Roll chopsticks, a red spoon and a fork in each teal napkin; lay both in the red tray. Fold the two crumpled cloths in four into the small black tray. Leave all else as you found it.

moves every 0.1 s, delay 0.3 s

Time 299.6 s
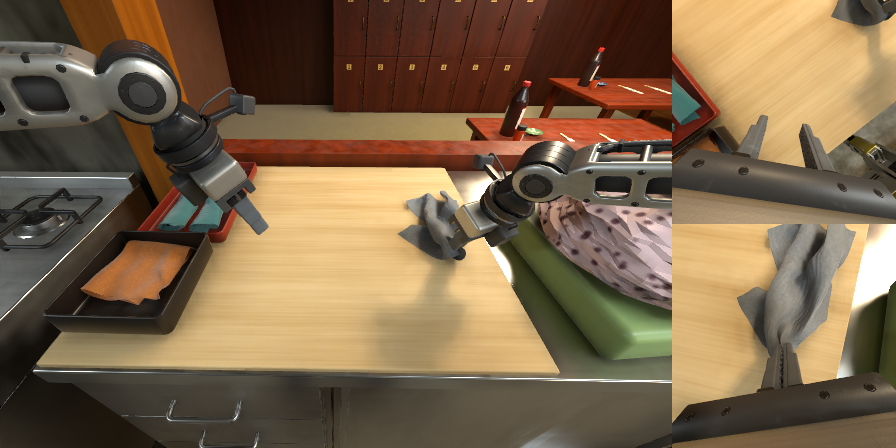C540 R556598343487593535593500535002e610521275 L468571334526594522563500422045e393513283 E500540

R490501472496501499500e502497497
R490500474497501499500e501497498
R491500478497501499500e501498499
R494500482e499499500
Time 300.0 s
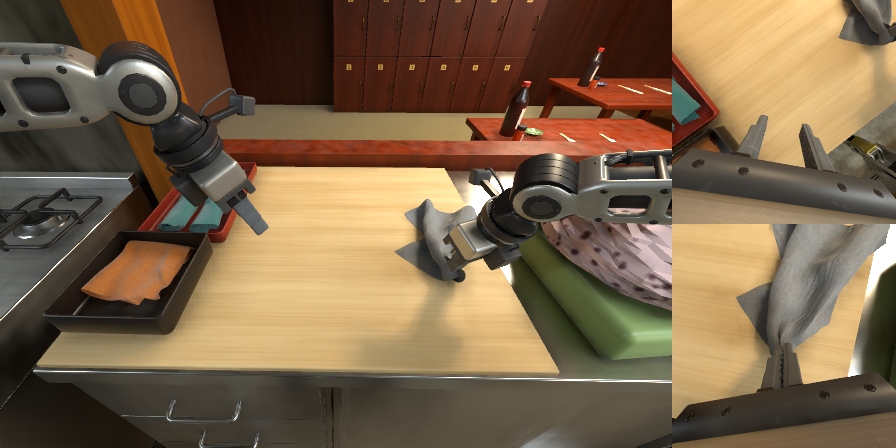C540 R551598329490595529594500534002e612521273 L468571334526594522563500422045e393513283 E500540

R495500487498500500500e499497500
R497500492e499498500
R498500496e500500500
hold
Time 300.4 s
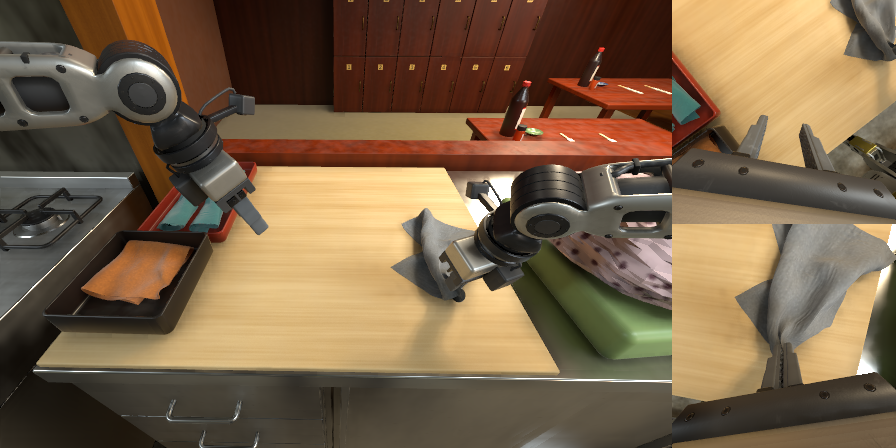C540 R548598321491596527594500533002e612520272 L468571334526594522563500422045e393513283 E500540

hold
hold
R500500500500499500500 L505502500500502499495
R501500500501497500500 L511503501500504499500
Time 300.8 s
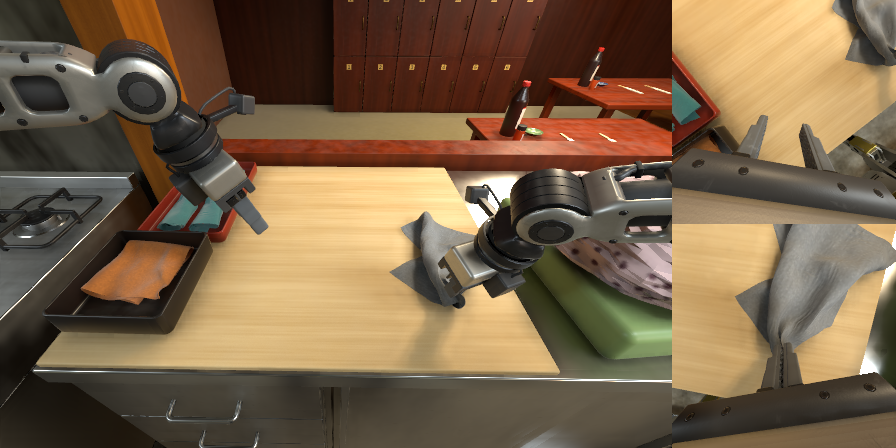C540 R547597319491596526594500533002e612520272 L468571334526594522563500422045e393513283 E500540

R501500500501494500500 L519506502501507499500
R501500500502492501500 L526508502501509499500
R500500500502491501500 L532510501501511499500
R500500499502490501500 L536510502501513498500e522504518
R501500499502489502500 L538512502501514498500e525506519
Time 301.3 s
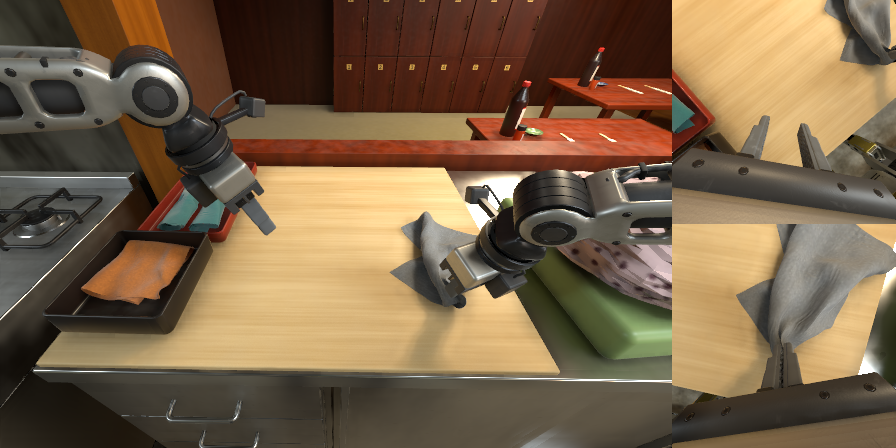C540 R548597319489596526592500539002e613520271 L474573334529593520557500418040e397515287 E500540

R501500499503489502500 L537512502501514498500e526507518
R501501499502490501500 L535512502501513498500
R501500499502491501500 L533512502501512498500
R501500500502491502500 L534513503501512498500
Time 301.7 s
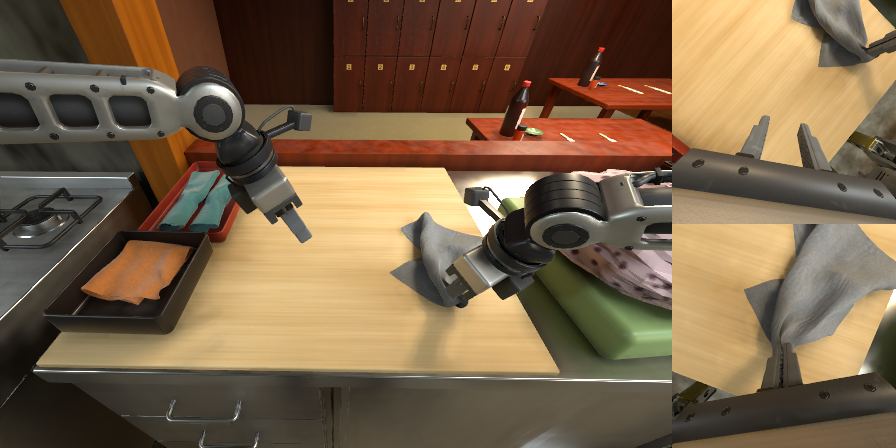C540 R548597319483595527585500552002e615522268 L489578335535593515540500408040e408517295 E500540

R501500499502491502500 L535513503501512499500
R501500499502492502500e506508492 L535514502500512499500
R500499499502492502500 L534515502500512498500
R501499499501492501500 L533514502500511498500
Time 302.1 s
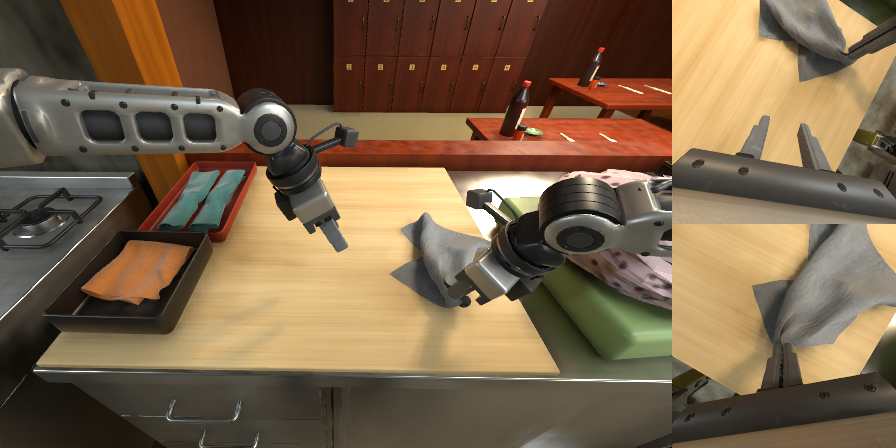C540 R548598319476593528576500565002e617523265 L506584336540591508520500402040e420523301 E500540

R501500500501493501500 L530514501501510499500e531511507
R501500500501494502500 L526514501501509500500
R500500499501495502500 L523512500500507500500
R500500499501496501500 L521512500500505499500
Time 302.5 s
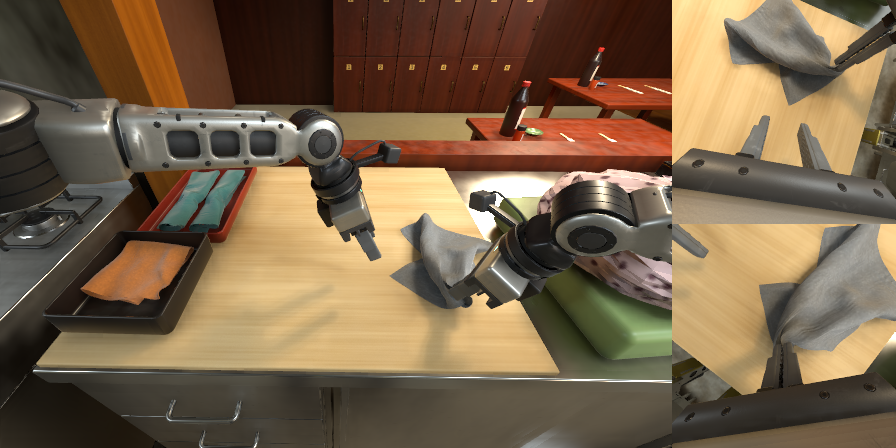C540 R549597318472592527569500573002e619526262 L519589336542591501505499400040e433529305 E500540

R500500499501496500500 L518513500500504499500
L514511500500503500500
R500500500500498501500 L510507500500503500500
L505503499
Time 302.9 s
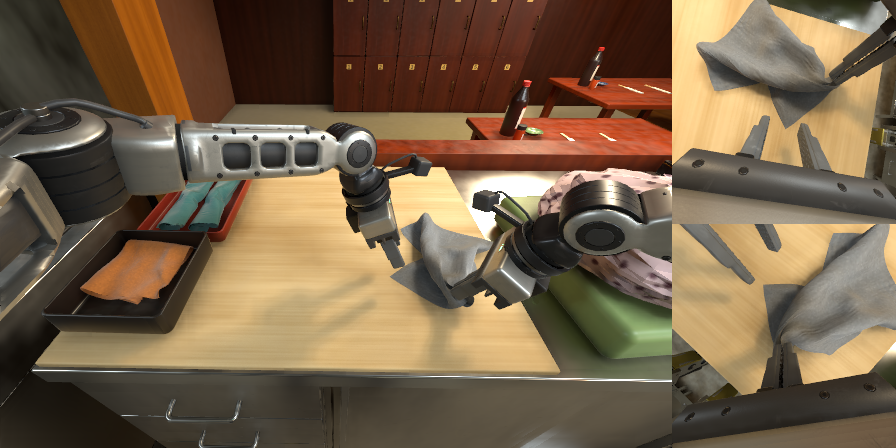C540 R549597318468591526563500577002e620526260 L529594336542591497494500400040e443534306 E500540

L501501500
hold
L500500500
hold
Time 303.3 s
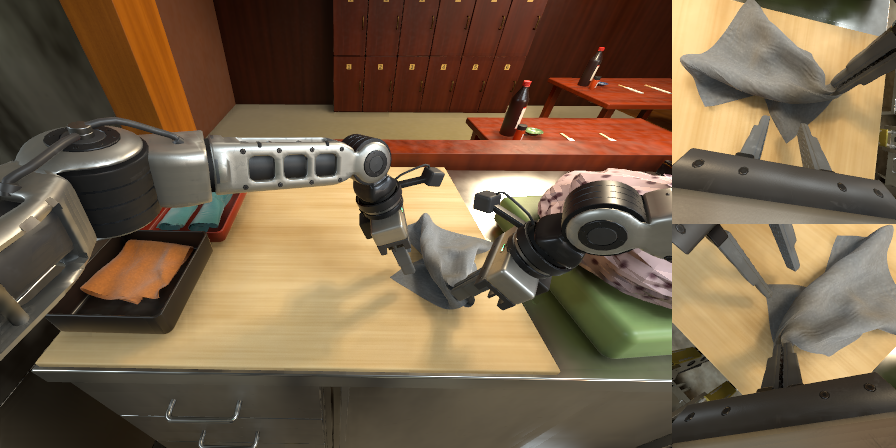C540 R549597318466591526561500579002e620526260 L532597335542591496491499400040e446536306 E500540

L502502498501499500500
L505505497501498500500
L507508495500498500500
L507510494499498500500
L505510495
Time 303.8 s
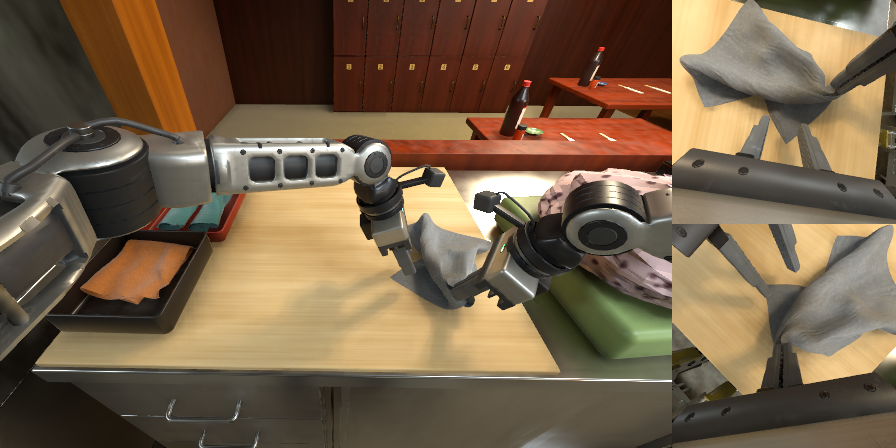C540 R549597318466591526561500579002e620526260 L533598335542591497492500400040e446536306 E500540

L503508497500499500500
L502507499
L501506499
L501504499e502498500
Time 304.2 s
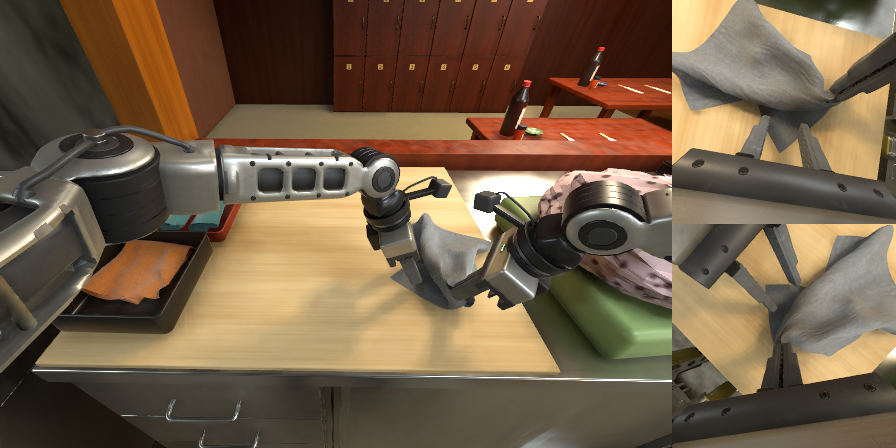C540 R549597318466591526561500579002e620526260 L536602333542591497494500400040e448538305 E500540

L501503499
L500502500
hold
R501500500
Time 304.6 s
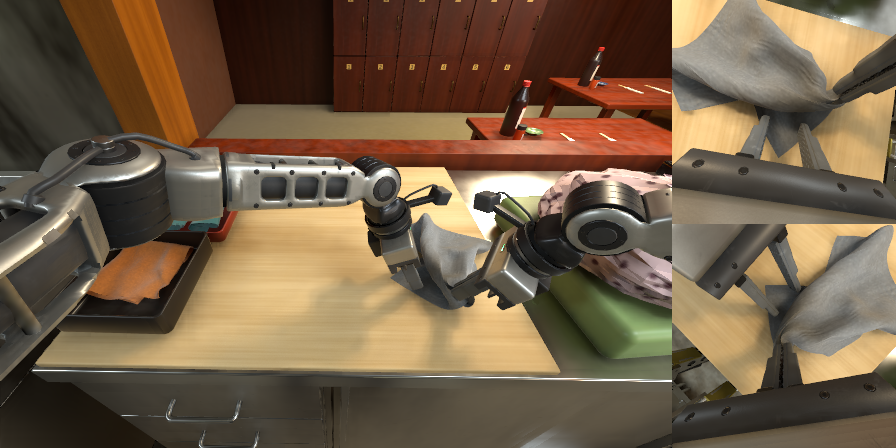C540 R549597318466591526561500579002e620526260 L536604333542591498495500400040e449538305 E500540

hold
L500502500500500500495
hold
L500502500500500501495
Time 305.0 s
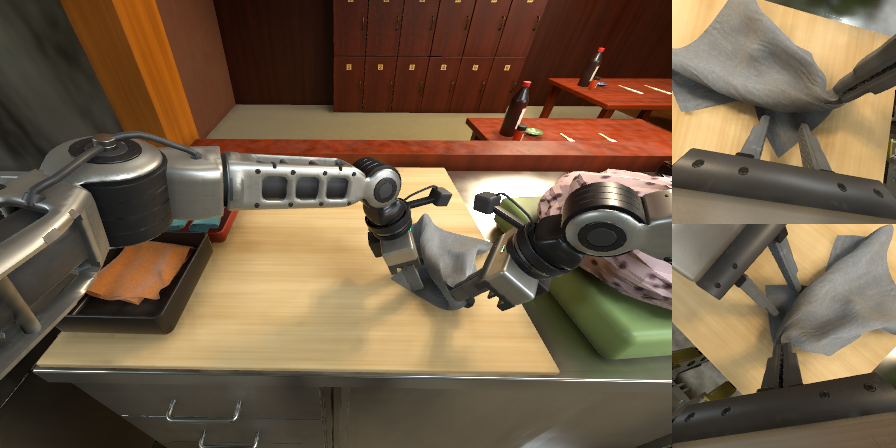C540 R549597318466591526561500579002e620526260 L536604333543590498495500400040e448538305 E500540

hold
L500502500500500500495
hold
L500502500500500500495
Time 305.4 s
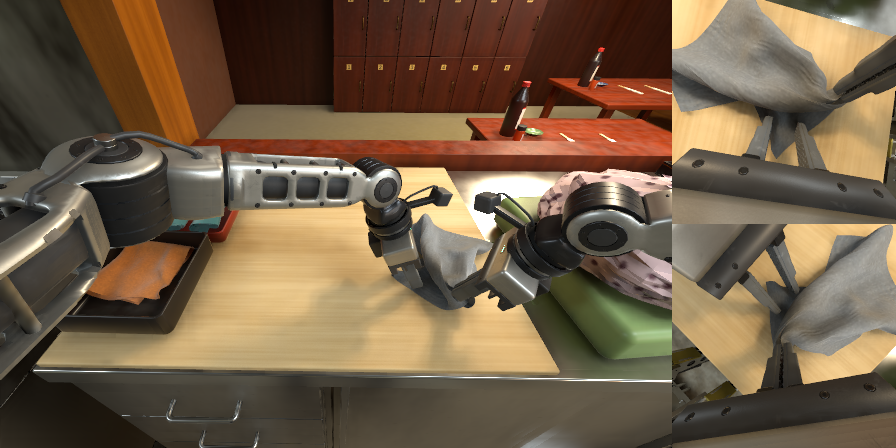C540 R549597318467591526561500579002e620526260 L536604333542591498495500400032e449538305 E500540

hold
L500502500500500500495
hold
L499502500500500500495
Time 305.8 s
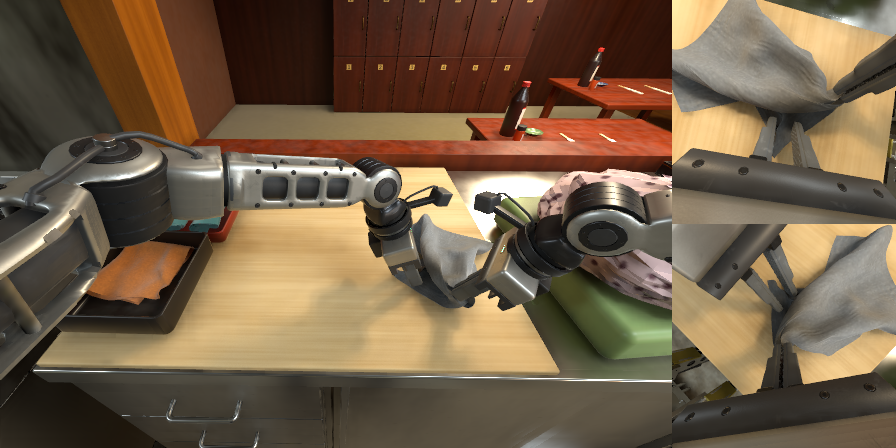C540 R549597318466591526561500579002e620526260 L536604333542591498495500400022e449538305 E500540

hold
L500502500500500501496
hold
L500502500500500500497
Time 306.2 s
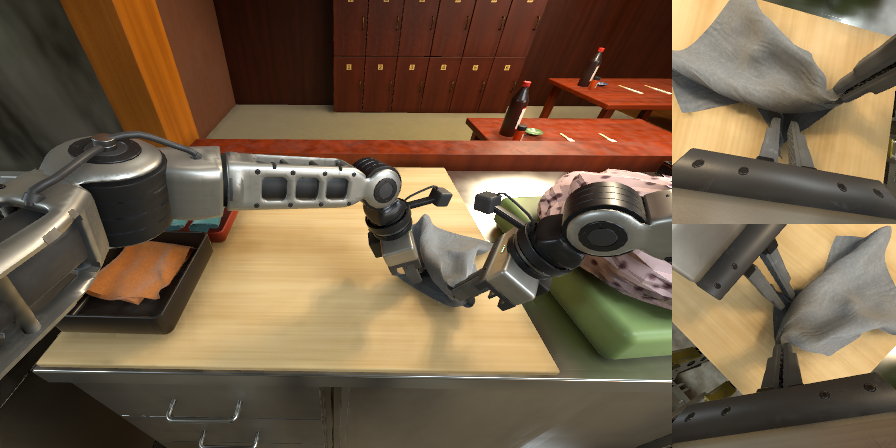C540 R549597318466591526561500579002e620526260 L536604333543590498495500400007e448538305 E500540

hold
hold
hold
R499499500 L497499500499500501497
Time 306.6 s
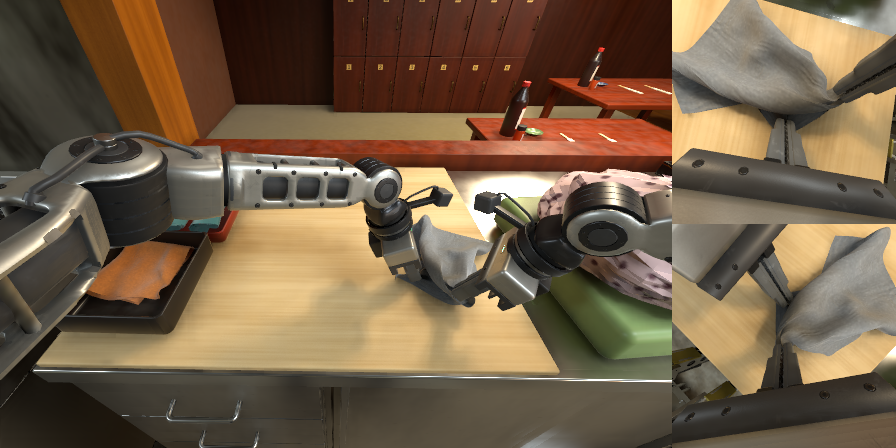C540 R549597318466591526561500579002e620526260 L536604333543590498495501400002e448538305 E500540

R499498500500499500500 L493496499
R499496501500497500500 L489492499
R498494501500497500500 L486489499500500501504
R497493502500497500500 L484487500
R496493502500496499500 L484486500500500502500
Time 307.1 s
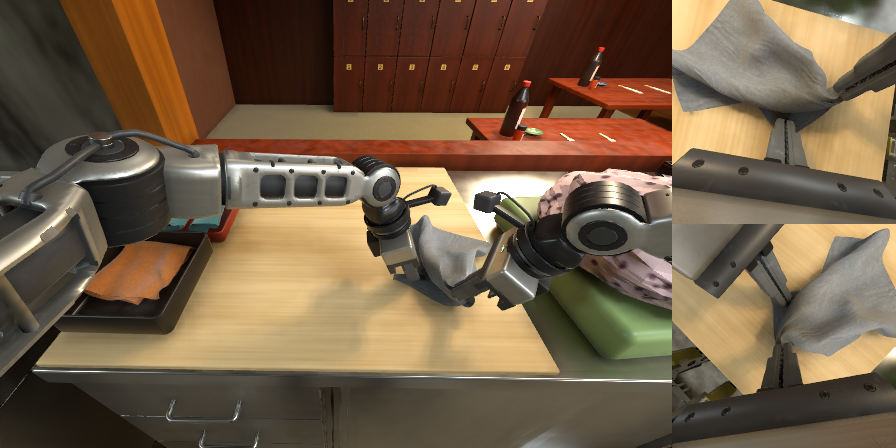C540 R549597318466591525561501580002e620526260 L534603332542591498495500400002e446537305 E500540

R494491503500495499500 L482486500
R492488505499495499500 L479485501500500502500
R490486507499495498500 L477484501500500503500e484484498
R488485508498495497500 L476484501500500503500
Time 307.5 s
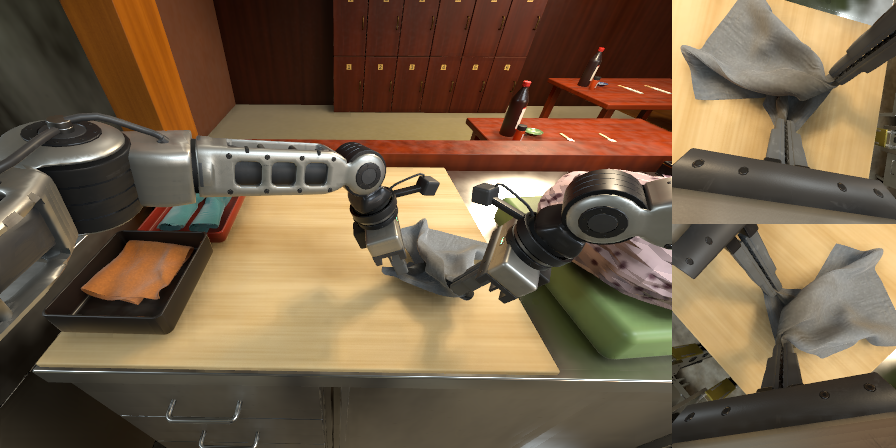C540 R547593319465591523555500583002e619525262 L527596332540592498495500400002e439533306 E500540

R487484508498495497500 L476483501500500503500
R486484509498495497500 L475483502500500504500
R486484510499494496500 L475482503501500504500
R486484510499494496500 L475481504501500504500
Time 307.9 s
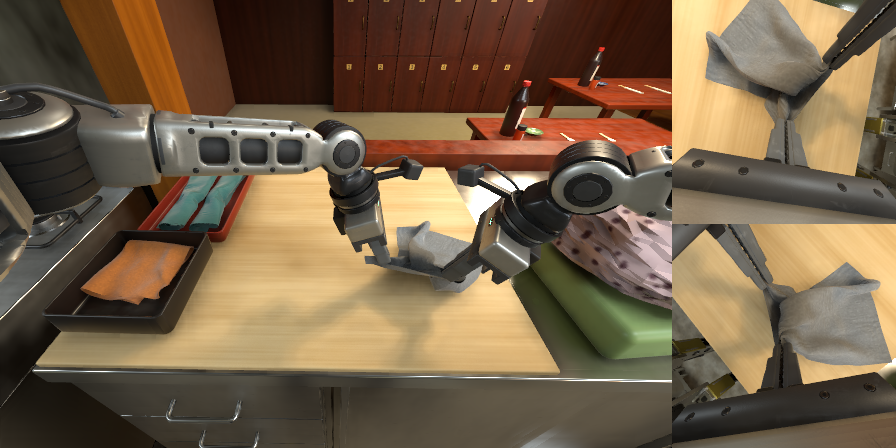C540 R541586323466592518549501587002e615521268 L517589333537593498495500400002e431527305 E500540

R485483512500495496500 L475480506502500504500
R484482513501495495500 L474479509503500504500
R484481514502495495500e478484516 L474479512503500504500
R483481515502495495500 L475478513504499504500e489483493
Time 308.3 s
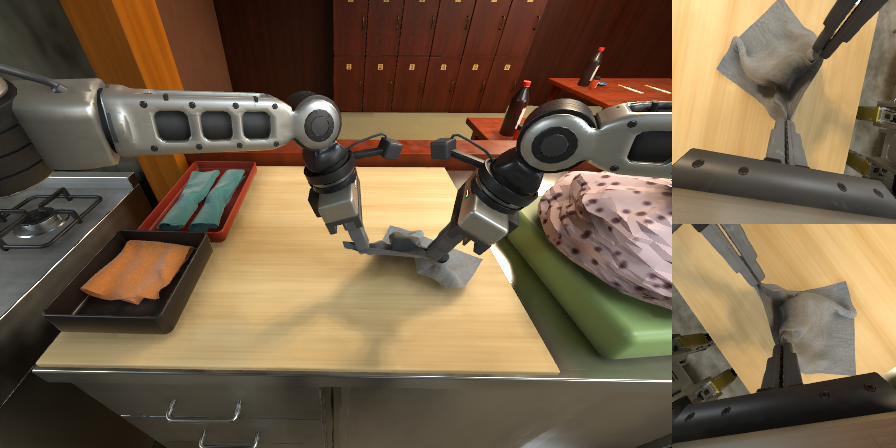C540 R535580327468594515542500591002e608517276 L509582334534594499495501400002e425522303 E500540

R485481516503496494500 L476478514505499505500
R486481516503496494500 L478479514505500505500
R489482516503497495500 L481480514504500504500
R492481517503497495500 L483479515504499504500
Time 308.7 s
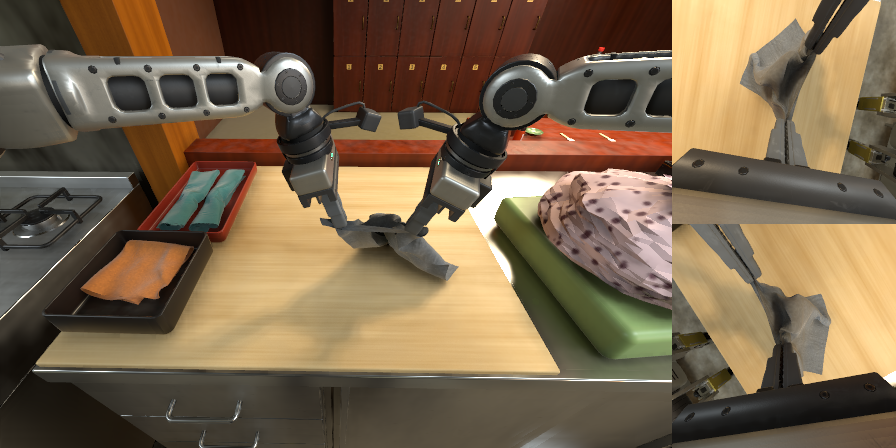C540 R527572333472595515535495594002e599511283 L500572338531595504495506400002e420516300 E500540

R494480518504497495500 L484478516504499504500
R495478520504497495500 L485477517505499504500
R495477521504497495500 L486477518505499503500
R496478521504498495500 L487477519505499503500
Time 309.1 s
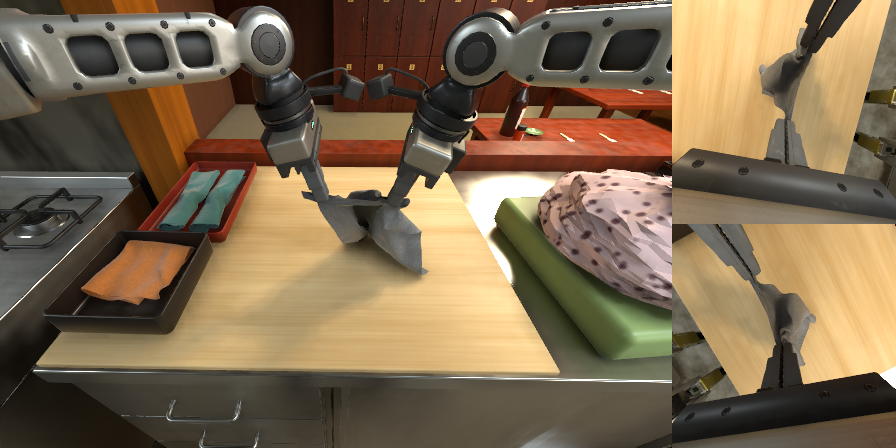C540 R520562341477595519528488595002e590507287 L493562345527596511494512401002e418512298 E500540

R498479520504498496500 L488479518505499503500
R499482518504499496500e485491502 L489482516505499503500e505489498
R501487514503500497500e488492501 L491487513503499503500
R502492509502500497500 L493492509502499503500
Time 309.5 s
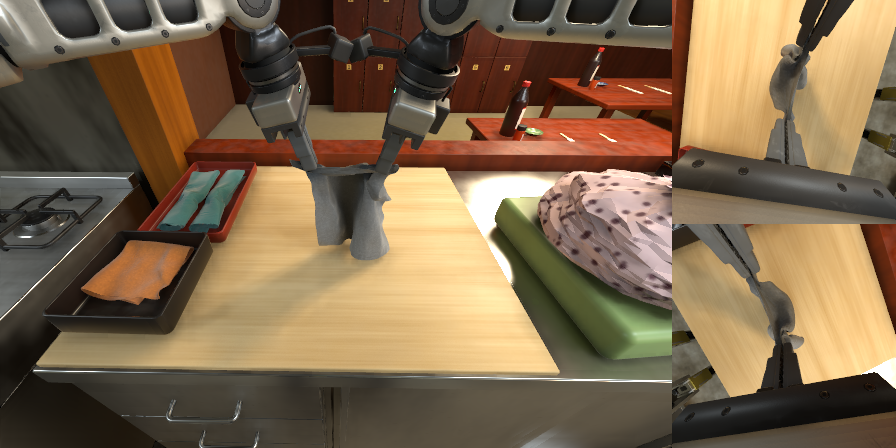C540 R517554349480595523524482595002e583504290 L489553351525595516495518402002e419509298 E500540

R504497505 L495497505
R505499503 L495499503
hold
hold
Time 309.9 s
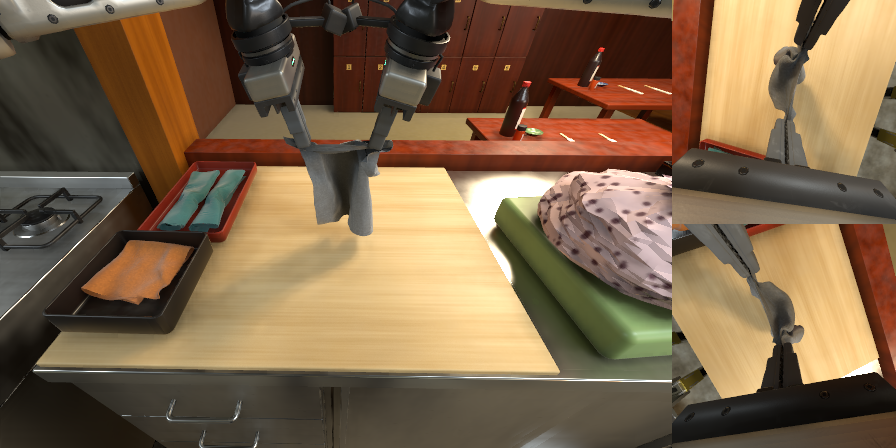C540 R515548353482595526521478595002e579502291 L488548355523595521495522403002e421506297 E500540

hold
hold
hold
hold
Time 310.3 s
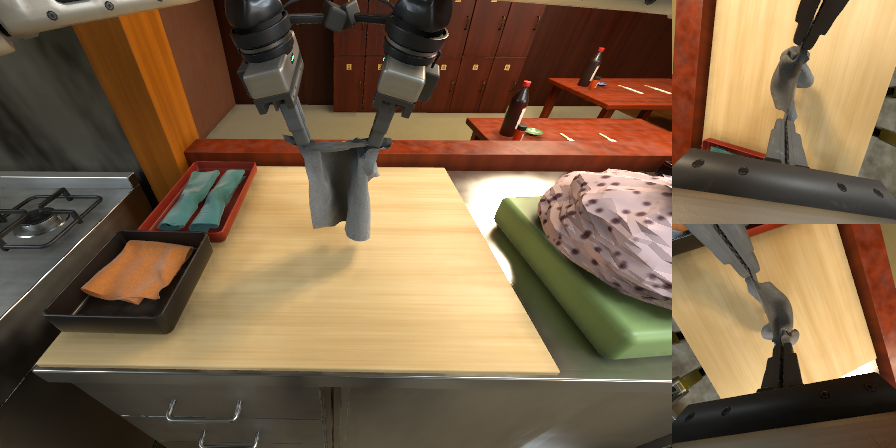C540 R515548354482595526521478595002e578502291 L488548355523595521495522403002e421506297 E500540

hold
hold
hold
hold
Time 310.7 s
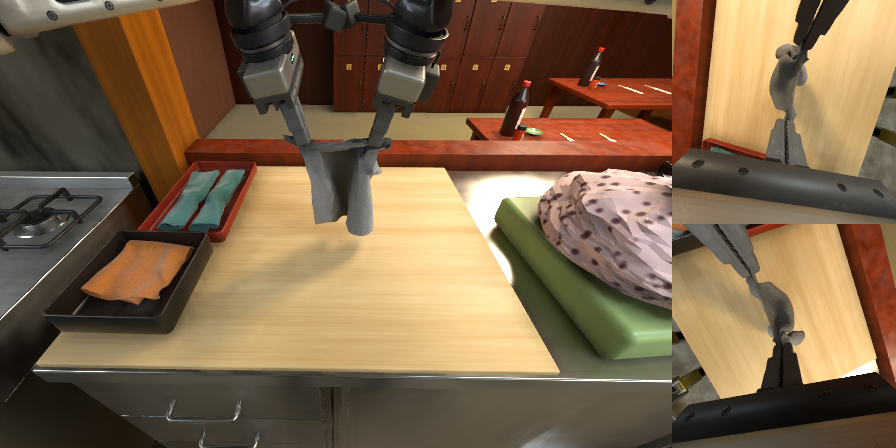C540 R515548354482595526521478595002e578501291 L488548355523595521495522403002e421506297 E500540

hold
hold
hold
hold
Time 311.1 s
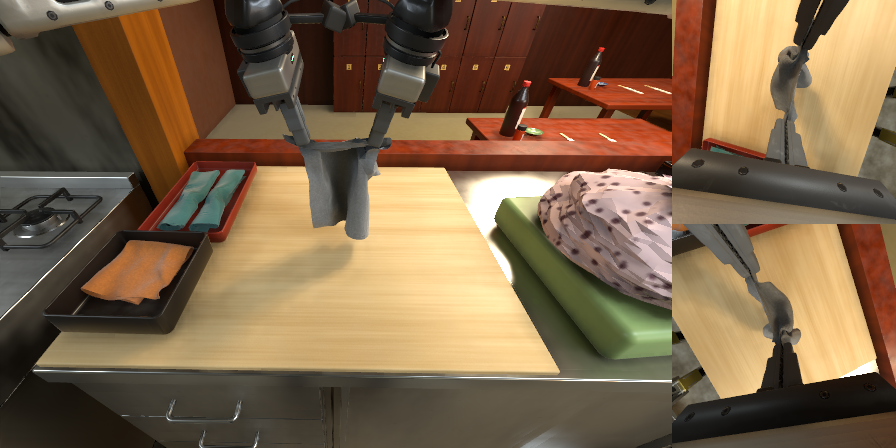C540 R515548354482595526521478595002e578501291 L488548355523595521495522403002e421506297 E500540

hold
hold
hold
hold
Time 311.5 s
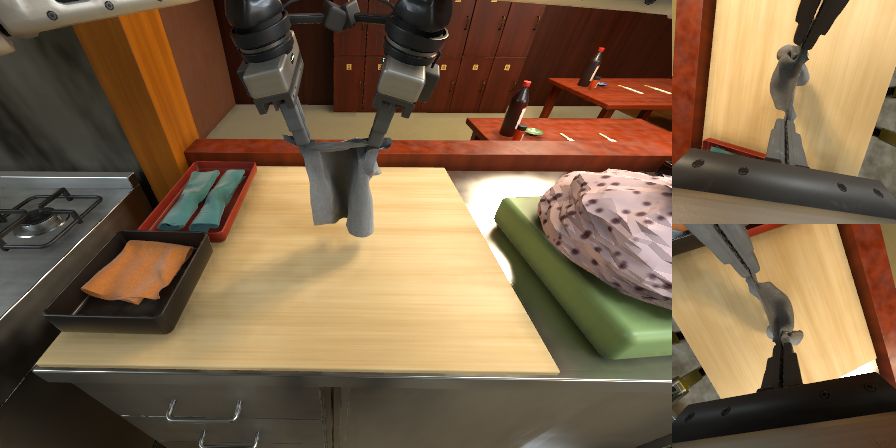C540 R515548354482595526521478595002e578501291 L488548355523595521495522403002e421506297 E500540

hold
hold
hold
hold
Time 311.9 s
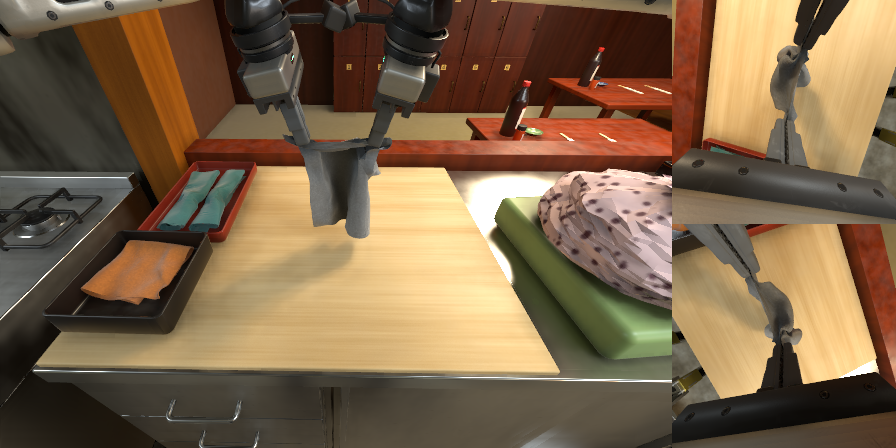C540 R515548354482595526521478595002e578502291 L488548355523595521495522403002e421506297 E500540

hold
hold
hold
hold
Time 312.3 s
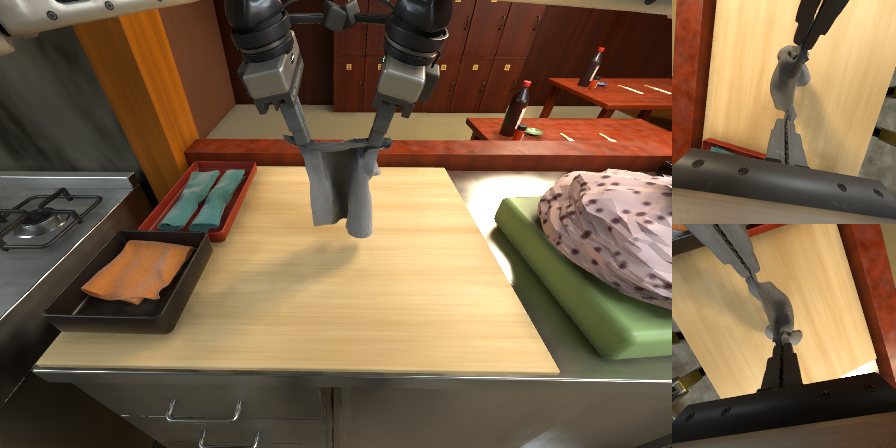C540 R515548354482595526521478595002e578502291 L488548355523595521495522403002e421506297 E500540

hold
hold
hold
hold
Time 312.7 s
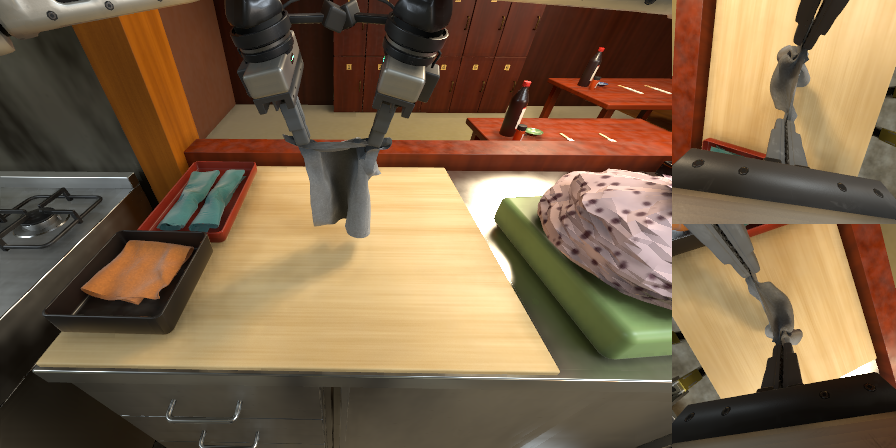C540 R515548354482595526521478595002e578502291 L488548355523595521495522403002e421506297 E500540

hold
hold
hold
hold
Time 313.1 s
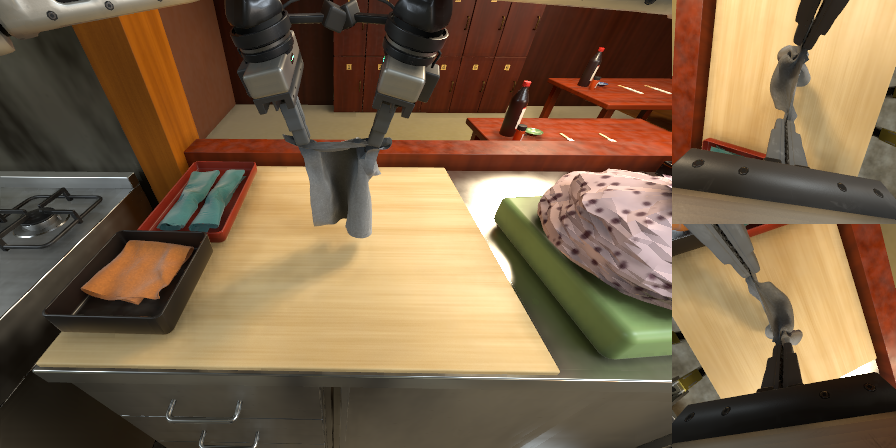C540 R515548354482595526521478595002e578502291 L488548355523595521495522403002e421506297 E500540

hold
hold
hold
hold
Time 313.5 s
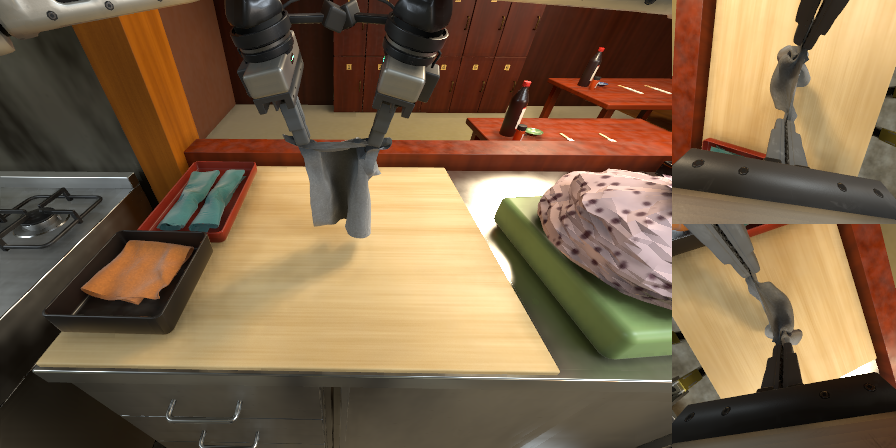C540 R515548354482595526521478595002e578502291 L488548355523595521495522403002e421506297 E500540

hold
hold
hold
hold
